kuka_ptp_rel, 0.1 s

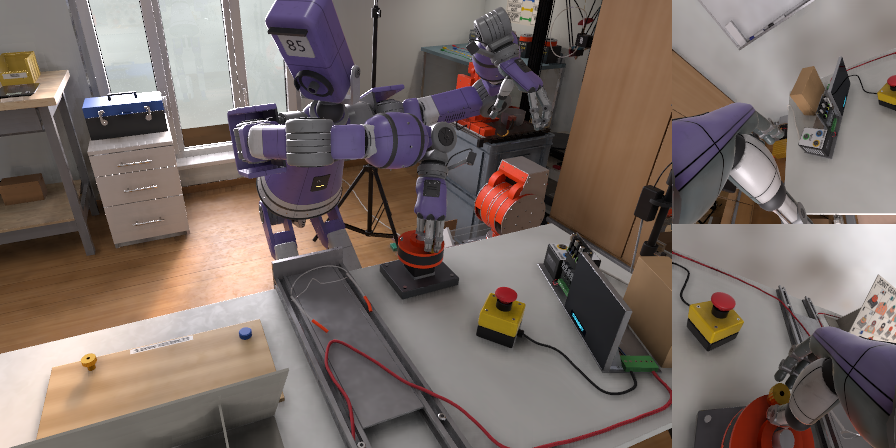R joints 142 -1 -98 94 78 -105 127, 494 79 134, 0 0 -100, 81 -59 0, 29, tips 15 24 125, 24 69 125, 6 68 125, -10 40 58. L joints 153 82 -63 119 89 -115 51, 380 372 335, 0 0 -100, -94 -34 0, 96, tips 15 12 123, 21 -106 124, 4 -106 125, -13 -107 122. Torso joints 295. Base. Camera 1212 -469 688, -79 35 -50, 41 91 -1

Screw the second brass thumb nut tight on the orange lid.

R: PTP_REL {A1 0.00, A2 3.83, A3 0.21, A4 4.98, A5 -3.55, A6 5.54, A7 -8.61}
R: GRIP(29.7)
R: SET_ring({ring_x 0.0, ring_y 0.0, ring_z 1.7})
L: PTP_REL {A1 -0.02, A2 -0.05, A3 -0.02, A4 0.11, A5 0.01, A6 -0.01, A7 0.14}
